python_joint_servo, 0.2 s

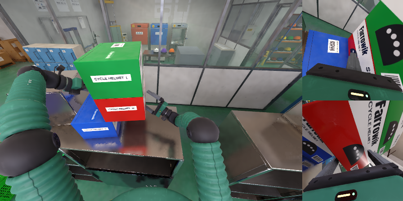R joints -8 44 -7 100 -50 -90 -46, 642 40 1502, 48 82 31, 2 -37 93, 110. L joints 22 25 -16 63 -128 -79 136, 619 336 1586, 59 -43 -68, -20 -90 39, 0. Torso joints 951. Base. Head 0 41. Camera 121 3 1946, 75 0 -66, 0 -100 0
right.servo_j([-0.139, 0.764, -0.119, 1.748, -0.868, -1.563, -0.807])
right.gripper.move(0.110)
left.servo_j([0.378, 0.443, -0.288, 1.095, -2.230, -1.378, 2.379])
left.gripper.move(0.000)
torso.move(0.951)
base.move(0.000, 0.000, 0.000)
head.move(0.001, 0.719)

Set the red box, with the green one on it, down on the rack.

right.servo_j([-0.139, 0.763, -0.117, 1.750, -0.864, -1.567, -0.808])
left.servo_j([0.360, 0.453, -0.278, 1.026, -2.232, -1.442, 2.406])
